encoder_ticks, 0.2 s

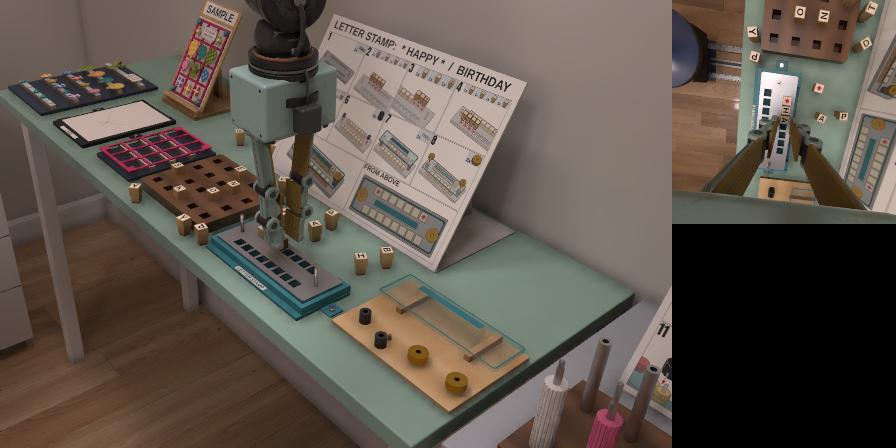R joints 16 50 98 0 32 -105, 818 -221 61, 1 0 -100, 100 -1 1, 24. Torso joints 146. Camera 269 -940 615, 57 64 -52, 76 -65 4
2226,2621,3159,2049,2409,851,24,146

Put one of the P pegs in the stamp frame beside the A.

2220,2617,3131,2047,2444,959,24,146
